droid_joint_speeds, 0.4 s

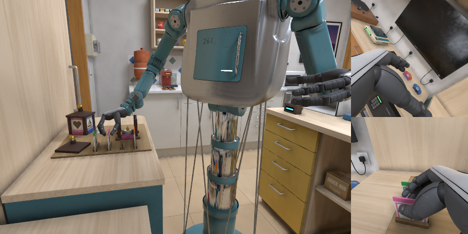R joints -24 50 -20 95 117 20 -11, 357 -372 81, 54 48 -69, 72 -68 9, 16, tips 15 31 124, 24 62 125, 6 62 125. L joints -23 14 40 121 94 -68 28, 327 307 326, 29 -95 -15, -94 -31 16, 96, tips 15 12 123, 21 -106 124, 4 -106 125. Torso joints 529. Base. Camera 834 395 375, -75 -62 -25, -64 77 1

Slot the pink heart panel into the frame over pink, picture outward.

[0.00, 0.00, 0.00, 0.00, 0.00, 0.00, 0.00, 0.93, 0.000, 0.011, 0.000, 0.000, -0.013, 0.000, 0.000, -0.014, 0.000, 0.00, 0.00, 0.00, 0.00, 0.00, 0.00, 0.00, 0.00, 0.000, 0.000, 0.000, 0.000, 0.000, 0.000, 0.000, 0.000, 0.000, 0.000, 0.000, 0.000, 0.000]
